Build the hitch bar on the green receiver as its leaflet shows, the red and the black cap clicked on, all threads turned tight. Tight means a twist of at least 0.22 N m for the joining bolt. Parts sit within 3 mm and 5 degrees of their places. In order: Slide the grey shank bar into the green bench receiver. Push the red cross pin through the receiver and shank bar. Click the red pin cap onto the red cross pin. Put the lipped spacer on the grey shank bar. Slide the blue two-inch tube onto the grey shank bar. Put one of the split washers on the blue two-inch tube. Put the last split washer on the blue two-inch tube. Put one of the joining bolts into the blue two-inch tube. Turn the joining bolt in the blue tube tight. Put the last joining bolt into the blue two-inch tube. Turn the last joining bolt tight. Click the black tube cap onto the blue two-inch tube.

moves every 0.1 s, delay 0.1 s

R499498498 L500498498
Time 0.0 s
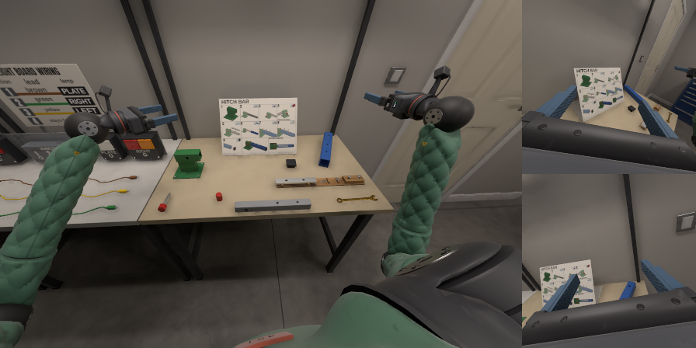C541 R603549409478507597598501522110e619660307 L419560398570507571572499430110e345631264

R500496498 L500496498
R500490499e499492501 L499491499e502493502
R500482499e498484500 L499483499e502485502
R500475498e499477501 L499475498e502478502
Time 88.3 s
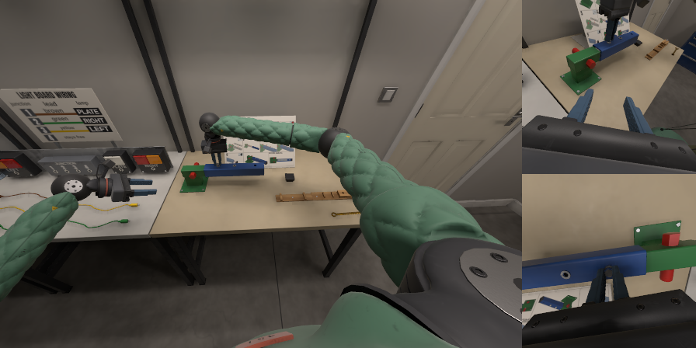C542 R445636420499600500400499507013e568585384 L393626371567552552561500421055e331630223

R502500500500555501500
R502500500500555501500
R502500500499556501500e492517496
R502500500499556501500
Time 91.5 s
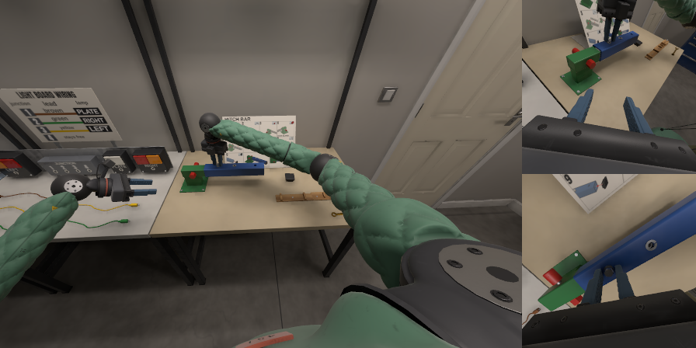C542 R445637420499600501600501491023e564605378 L393626371567552552561500421055e331630222

R501498499500443500500
R501498499500442500500
R501499499501443500500e497489504
R502498500501443500500
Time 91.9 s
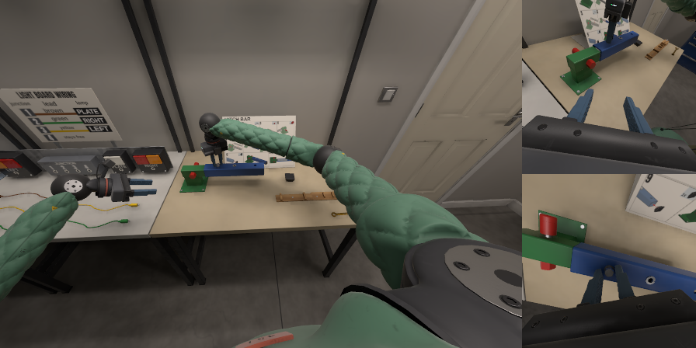C542 R445637420499600501573500569023e566599380 L393626371567552552561500421055e331630222

R502499499501442499500
R501498500501443500500
R500498499500443500500
R501498499500444500500
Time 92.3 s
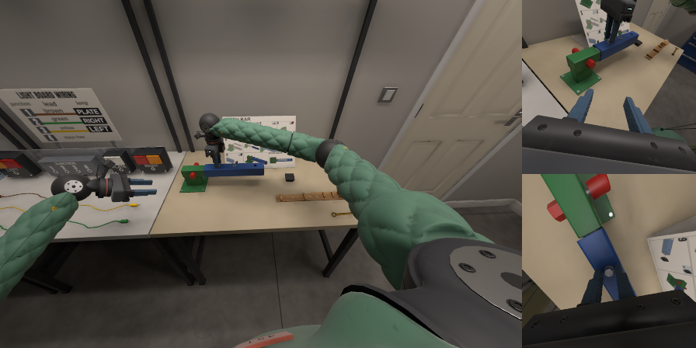C542 R445637420499600501496499600023e567593382 L393626371567552552561500421055e331630222

R501498499501444500500
R502499500501446500500
R502498500501445500500
R501498499500445500500e494495502
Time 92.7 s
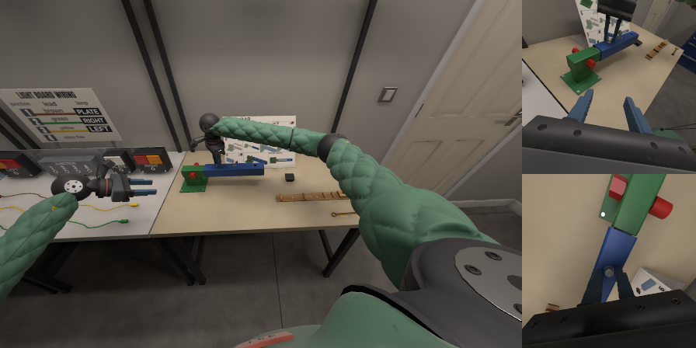C542 R445637420499600501424498565023e568588384 L393626371567552552561500421055e331630222

R501498499500445499500
R501498499501445499500
R502498500501445500500
R502499499500445500500
